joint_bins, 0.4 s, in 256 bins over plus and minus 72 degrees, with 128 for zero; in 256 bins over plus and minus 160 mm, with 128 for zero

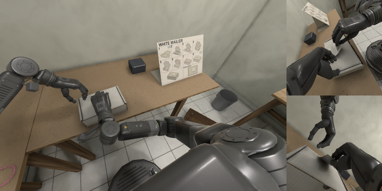R joints 35 13 -68 114 -48 -83 62, 491 1 903, 77 -11 -63, 64 7 76, 0, tips 16 42 123, 22 53 124, 4 53 125, -12 49 121, -27 51 109. L joints 76 28 -61 72 97 -83 -42, 533 96 908, -14 4 -99, -11 99 5, 30, tips 15 -25 125, 21 -69 125, 4 -69 125, -13 -70 122, -28 -72 110. Torso joints 255. Base. Head -27 46. Camera 100 -36 1340, 56 -32 -77, -46 -89 3

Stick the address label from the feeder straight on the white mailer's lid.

125 129 126 129 125 127 129 1 128 128 128 128 128 128 128 128 128 128 128 128 128 128 128 128 128 128 128 128 128 128 78 128 128 128 128 128 128 128 128 128 128 128 128 128 128 128 128 128 128 128 128 128
